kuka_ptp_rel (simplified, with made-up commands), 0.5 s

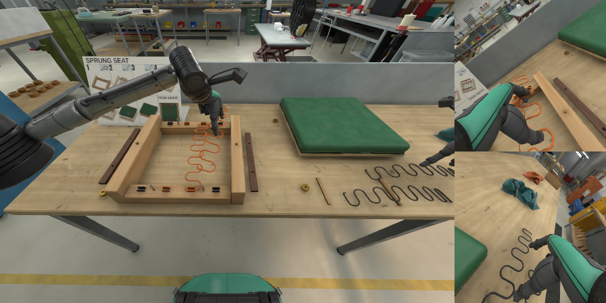R joints 52 77 -41 70 46 -84 81, 457 -693 81, -1 4 -100, -1 -100 -4, 95, tips 15 -9 124, 24 99 126, 6 103 125, -10 40 66, -21 39 59. L joints 89 33 -74 100 58 -79 63, 565 32 161, -7 -12 -99, -100 8 6, 76, tips 14 -3 125, 24 -100 126, 6 -89 125, -10 -43 56, -22 -42 51. Torso joints 217. Base. Head 0 38. Camera 154 0 466, 68 0 -73, 0 -100 0

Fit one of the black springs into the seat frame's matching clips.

R: PTP_REL {A1 0.13, A2 0.11, A3 0.10, A4 0.06, A5 0.08, A6 -0.10, A7 -0.11}
R: GRIP(95.4)
L: PTP_REL {A1 -4.31, A2 19.29, A3 1.72, A4 6.49, A5 5.85, A6 8.61, A7 -7.59}
L: GRIP(61.6)
SET_torso({t1 -1.4})
